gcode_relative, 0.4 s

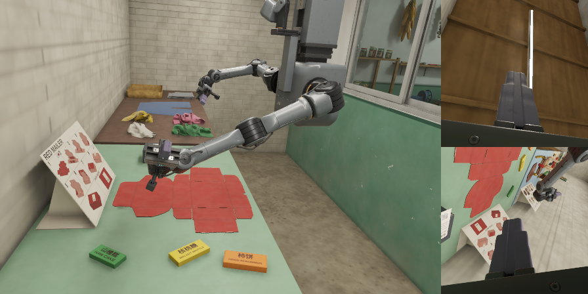R 388 -410 297, 25 91 -34, -49 42 76, 0. L 687 519 362, -4 83 56, -98 8 -18, 0. Base. Camera 777 1308 643, -27 -91 -32, -96 26 7

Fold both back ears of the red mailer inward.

T1 G91 G1 X29.4 Y48.3 Z-36.2 A4.4 B-0.4 C5.7 S0.0
T2 G91 G1 X0.4 Y-18.5 Z-14.2 A22.3 B-1.2 C-23.3 S0.2
